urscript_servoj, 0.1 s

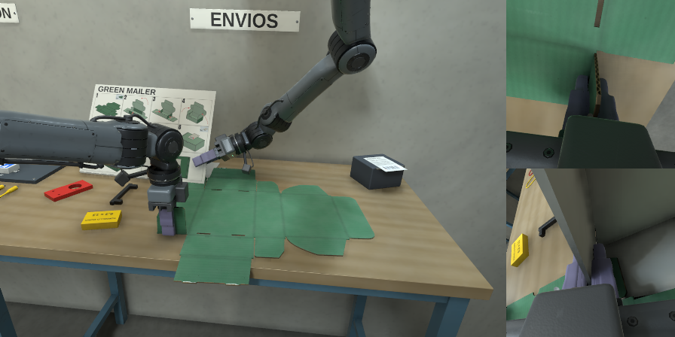R joints 32 38 -82 68 -12 33 61, 434 -97 64, 21 89 -40, 77 -40 -49, 8. L joints -11 22 -60 103 1 -77 -54, 161 35 19, 3 -2 -100, -90 43 -3, 8. Torso joints 689. Base. Camera -491 109 435, 85 -36 -38, -38 -92 3
servoj([0.5517, 0.6710, -1.4300, 1.1908, -0.2009, 0.5729, 1.0721]) # right
rq_move(233) # right
servoj([-0.1981, 0.3759, -1.0456, 1.7931, 0.0192, -1.3435, -0.9464]) # left
rq_move(233) # left
set_torso([0.689])
set_base([0.000, 0.000, 0.0000])

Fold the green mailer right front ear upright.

servoj([0.5693, 0.6695, -1.4380, 1.1698, -0.2006, 0.5880, 1.0508]) # right
rq_move(254) # right
servoj([-0.2102, 0.3713, -1.0343, 1.7892, -0.0052, -1.3689, -0.9654]) # left
rq_move(254) # left
set_base([0.000, 0.000, -0.0001])
